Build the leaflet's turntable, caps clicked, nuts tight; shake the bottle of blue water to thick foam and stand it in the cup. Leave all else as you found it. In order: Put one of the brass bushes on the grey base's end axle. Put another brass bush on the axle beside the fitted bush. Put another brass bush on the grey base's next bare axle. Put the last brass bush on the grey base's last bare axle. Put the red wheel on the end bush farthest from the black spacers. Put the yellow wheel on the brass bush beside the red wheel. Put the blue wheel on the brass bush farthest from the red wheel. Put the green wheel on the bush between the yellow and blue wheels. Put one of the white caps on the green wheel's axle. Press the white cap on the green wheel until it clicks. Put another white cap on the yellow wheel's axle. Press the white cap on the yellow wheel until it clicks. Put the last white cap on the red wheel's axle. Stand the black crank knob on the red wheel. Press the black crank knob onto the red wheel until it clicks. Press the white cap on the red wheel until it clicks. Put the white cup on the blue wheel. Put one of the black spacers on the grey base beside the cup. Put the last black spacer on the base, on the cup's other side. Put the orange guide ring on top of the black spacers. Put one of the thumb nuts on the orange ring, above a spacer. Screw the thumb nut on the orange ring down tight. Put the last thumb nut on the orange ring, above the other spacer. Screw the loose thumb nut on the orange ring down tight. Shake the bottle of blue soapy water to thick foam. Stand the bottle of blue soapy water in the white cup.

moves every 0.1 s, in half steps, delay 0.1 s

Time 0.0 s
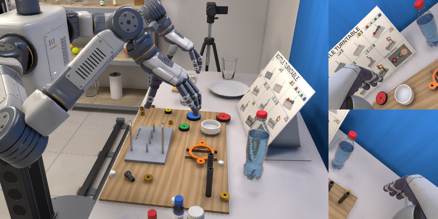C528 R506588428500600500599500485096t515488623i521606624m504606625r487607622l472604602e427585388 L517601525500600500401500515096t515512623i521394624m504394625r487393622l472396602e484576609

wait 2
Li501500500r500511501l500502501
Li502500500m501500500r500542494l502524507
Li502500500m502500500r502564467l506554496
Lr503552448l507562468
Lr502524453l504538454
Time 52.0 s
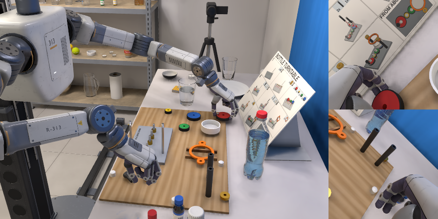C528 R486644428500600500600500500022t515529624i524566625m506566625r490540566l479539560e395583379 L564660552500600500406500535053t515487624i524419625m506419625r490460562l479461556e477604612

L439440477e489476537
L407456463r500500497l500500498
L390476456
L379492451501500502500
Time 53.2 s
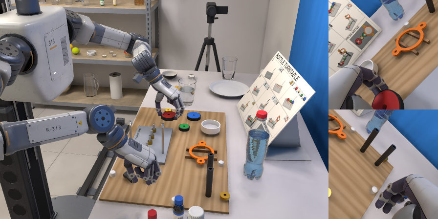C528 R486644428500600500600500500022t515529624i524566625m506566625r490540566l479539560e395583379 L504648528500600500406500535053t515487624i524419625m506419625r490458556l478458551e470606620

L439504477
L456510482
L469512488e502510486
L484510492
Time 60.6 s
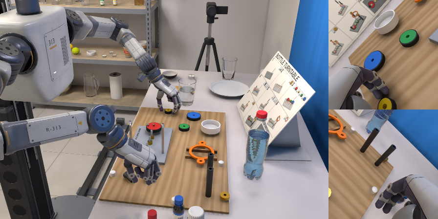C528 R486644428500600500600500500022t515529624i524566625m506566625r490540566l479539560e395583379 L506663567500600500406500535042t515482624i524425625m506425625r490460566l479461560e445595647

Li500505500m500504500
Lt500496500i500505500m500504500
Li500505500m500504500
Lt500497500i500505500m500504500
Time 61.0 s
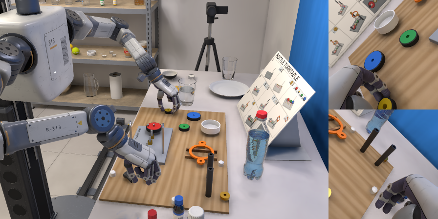C528 R486644428500600500600500500022t515529624i524566625m506566625r490540566l479539560e395583379 L506663567500600500406500535030t515476624i524431625m506430625r490460566l479461560e445595647

Lt500496500i500505500m500504500
Lt500501500i500501500m500504500
Lt500499500i500502500m501500500
Lt501493498i499504499m500501499r500500499l500500499
Lt501486497i499506498m500503498r500500497l501500497
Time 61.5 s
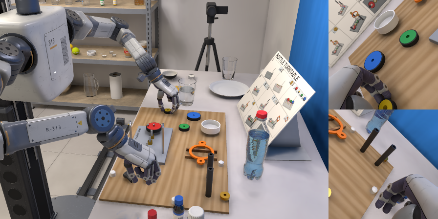C528 R486644428500600500600500500022t515529624i524566625m506566625r490540566l479539560e395583379 L506663567500600500406500535028t515477625i524434626m506434625r490460566l479461560e445595647

Lt501484496i499507498m499506498
L500496500t501486497r500500497
L499474498i499508498m500506498r500500497l501500497
L497448490r500500497
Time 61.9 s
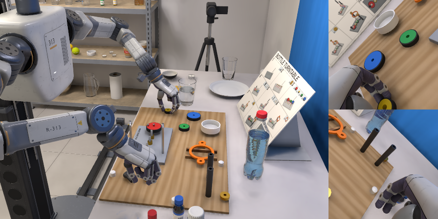C528 R486644428500600500600500500022t515529624i524566625m506566625r490540566l479539560e395583379 L506663567500600500406500535025t515474624i524435626m506433625r490460563l479461557e445595647

L488436459r500500497
L478438425r500500497l500500498
L468456390e574534442
L464478373r500499497l500499498e589548417
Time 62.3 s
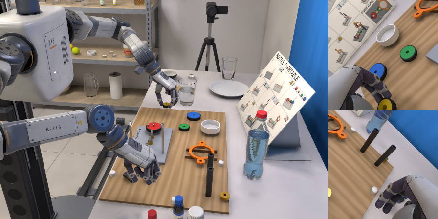C528 R486644428500600500600500500022t515529624i524566625m506566625r490540566l479539560e395583379 L504652560500600500406500535025t515474624i524435626m506433625r490460560l479461554e449594645

L462490370e587556399
L462494375e579554390
L464494383r499499499l500499499e568546388
L470496399e554536396
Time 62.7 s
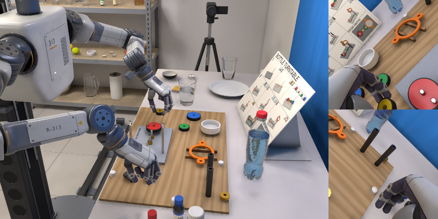C528 R486644428500600500600500500022t515529624i524566625m506566625r490540566l479539560e395583379 L496648534500600500406500535025t515474624i524435626m506433625r491459557l479460552e466605626

L475500417e540528411
L480504431t502486497r500499499l500499499
L485508447
L489510464
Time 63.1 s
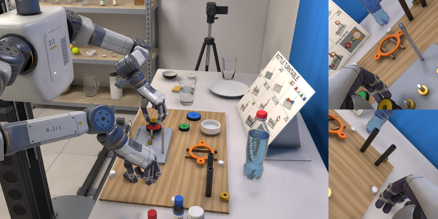C528 R486644428500600500600500500022t515529624i524566625m506566625r490540566l479539560e395583379 L491648516500600500406500535025t515474624i524435626m506433625r490458557l479459551e475611607

L494508482
L497504495
hold
hold
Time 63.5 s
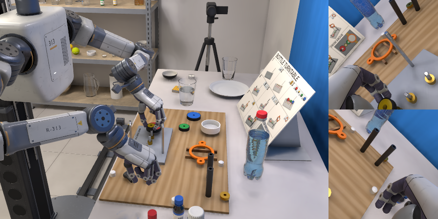C528 R486644428500600500600500500022t515529624i524566625m506566625r490540566l479539560e395583379 L489650511500600500406500535025t515474624i524435626m506433625r490458556l478458551e476613602

hold
L502500499
L503502498
L503506498
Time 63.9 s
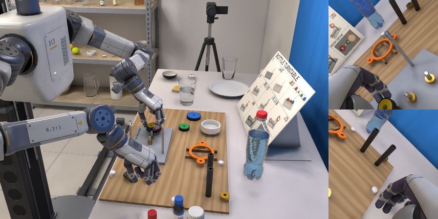C528 R486644428500600500600500500022t515529624i524566625m506566625r490540566l479539560e395583379 L490650511500600500406500535025t515474624i524435626m506433625r490458556l478458551e476613602

L502508499
L500510500
L500510500
L500510500
